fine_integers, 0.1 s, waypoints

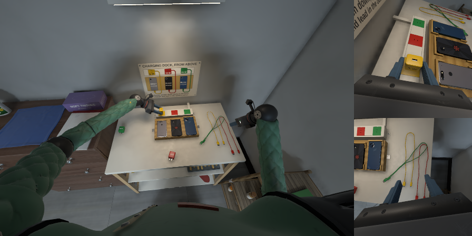R 567 -414 999, 45 13 -88, 26 -97 -1, 60. L 843 48 860, -1 -79 -62, -100 1 0, 46. Base. Head -6 50. Camera 139 -9 1611, 63 -7 -77, -10 -99 0
56723,-41370,99852,-29580,-3871,-7319,5997,84338,4845,86042,16716,-16852,8100,4559,0,0,0,-1049,8721

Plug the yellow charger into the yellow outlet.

56809,-41377,99782,-29495,-4084,-7407,5997,84336,4916,86295,16667,-16875,8076,4559,-12,9,1,-1004,8585
